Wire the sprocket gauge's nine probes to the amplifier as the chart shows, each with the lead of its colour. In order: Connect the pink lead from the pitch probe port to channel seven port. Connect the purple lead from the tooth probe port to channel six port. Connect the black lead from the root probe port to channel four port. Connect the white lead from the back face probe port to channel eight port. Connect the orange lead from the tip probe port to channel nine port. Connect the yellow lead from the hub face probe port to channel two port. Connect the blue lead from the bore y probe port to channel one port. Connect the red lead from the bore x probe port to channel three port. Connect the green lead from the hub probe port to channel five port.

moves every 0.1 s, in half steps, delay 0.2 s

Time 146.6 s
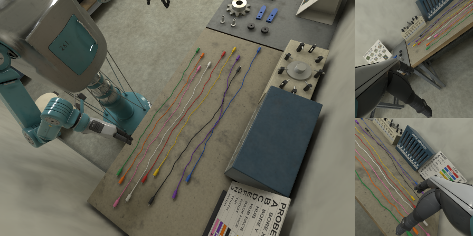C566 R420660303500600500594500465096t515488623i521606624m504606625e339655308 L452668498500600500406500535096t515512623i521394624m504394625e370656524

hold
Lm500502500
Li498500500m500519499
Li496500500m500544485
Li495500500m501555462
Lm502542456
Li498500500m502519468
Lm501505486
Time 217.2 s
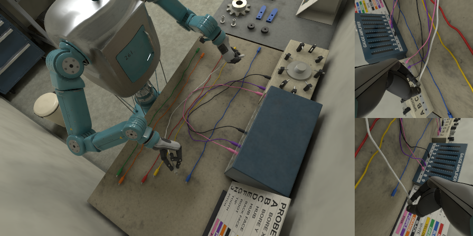C566 R479676277514562423590524536002t513534624i516558626m506545563e386664300 L556679401574562524490476596001t513465624i516443625m507455562e495673470

R586510538497464510500t502516494i502485494 L558508484512536503500
R587514536497464510500 L558512482510536503500
R587520534499462512500 L558516482510536503500
R585526530499462512500t503516495 L556520484512538503500
R582534525499464510500 L552526484512538503500
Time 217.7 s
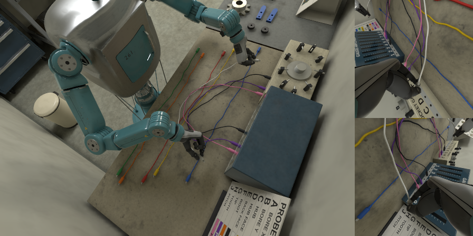C566 R501679286530563428573534560001t513535624i516557625m506545563e403662300 L570682396577563507519467592001t513465624i516443625m507455562e503666470

R573544514499468510500 L546532485510534503500
R560552503497472510500 L538538484510530503500
R539546496497482506500 L528536487506518501500t502488496i502512495
R519534494 L515532492502506500500t502490497i502510496
R507518495t502514496i502487496 L504518496t502491497i501509497
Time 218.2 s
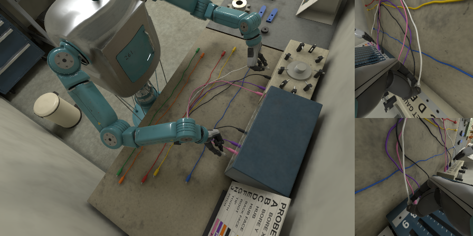C566 R521690290543565438549541577001t514535624i516557625m506545563e421657304 L583690391575566490547459579001t513465624i516443625m507455562e511658464

R500508498t501509497i501492497 Lt502494498i501506498
Rt502507498i501493498 L502500500m500500501
Rt502508498
Ri501492498m500500501 L500500500i501506498
hold
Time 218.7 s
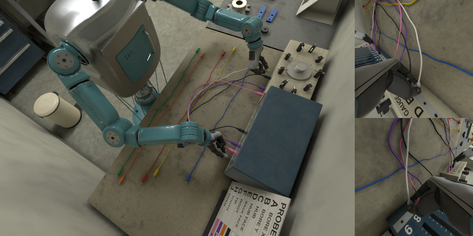C566 R523693289544565438548541578002t514534624i516558626m506545563e423657305 L584693390575566489547459578002t513466624i516442625m507455563e512657461

R500500498 L500500500
R505500494500496498500 L504500496500498500500
R509500491500494496500 L511500491
R509502489500496498500 L513500491500498500500
R511502491 L511500493
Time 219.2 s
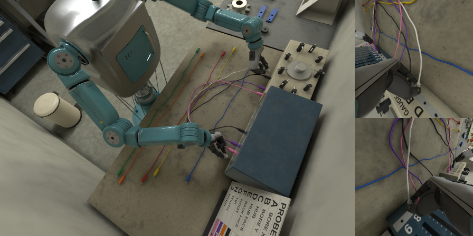C566 R524693288546565440546540579002t514534624i516558626m506545563e423657305 L585693389575566490547459579002t514466624i516442625m507455563e512657460

R511500495 L509502495
R506498499 L507500495
R504498496t501509498i501490497 Lt502493498
Rt501511497i502489496 Lt502491498i501507498
Rt501512496i502487495 Lt502489497i501509497
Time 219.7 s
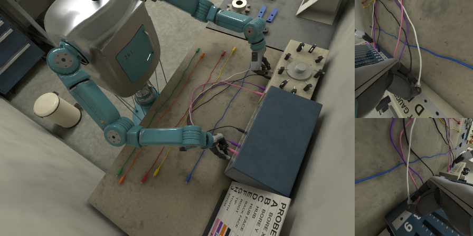C566 R526693287547565440546540579002t515535624i516558626m506545563e425655306 L587693388575566490546459579002t514466624i516442625m507455563e513656458

Rt502514496i503485495m500500499 Lt502488497i502511497
Rt502519494i503481493 Lt502484494i502515494
R507500495t503528488i505472487m500500501 L509500495t503474489i504524488
R509500491502498498500t504532485i506468483m500500501 L513500495498500500500t504470486i505529485
R509498489511498491500t504533484 L515498496487500505500t504470486
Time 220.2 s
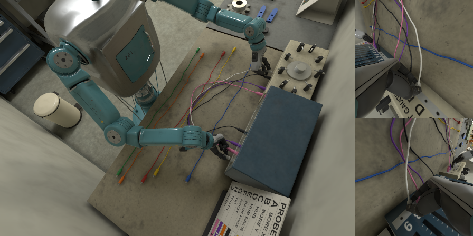C566 R526693287547565440546540579001t515535625i516557626m506545563e425655306 L587693388575566490546459579001t515465624i516443625m507455563e513656457

R510498487522500484500t504532485i506468483m500500499 L516498498476498513500t504470486
R508498485528500483500 L516498500470498517500
R508500485528500481500 L516498500470500517500
R508500487528500481500 L516500500470500517500
R505500489528500481500 L514500500470500517500
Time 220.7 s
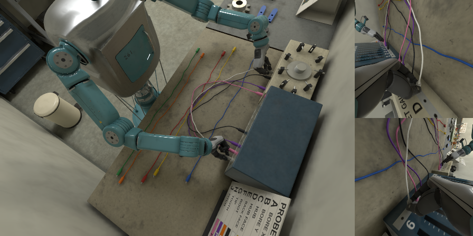C566 R527693286554569452548522585000t515536624i516557626m506545563e424656305 L588693388568570479549478584000t515464623i517443625m507455563e513655457

R503500488528502481500 L512500501470500517500
R503500488524502483500 L510502501474498513500
R507500493504502496500 L508502497496498500500
R509500495483500510500 L507502495517500488500
R509500495481500510500 L507502495517500490500
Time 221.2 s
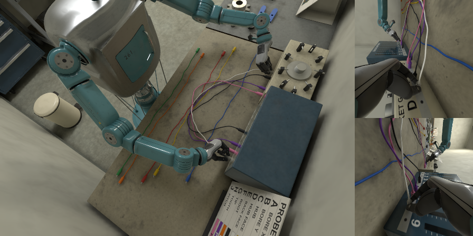C566 R527693285564570468549494587000t515536624i516558626m506545563e422659306 L589693388558572462550505586000t515464623i517443625m507455563e513655456

hold
L508502497
hold
Rt501525490i504475489 Lt502477491i503522490
R504500496496502502500t500509497i501491497 L504502498504500496500t501492498i501508498
R502500500491502505500t500499500i500501500 L498500498509500493500t500501500i500499500
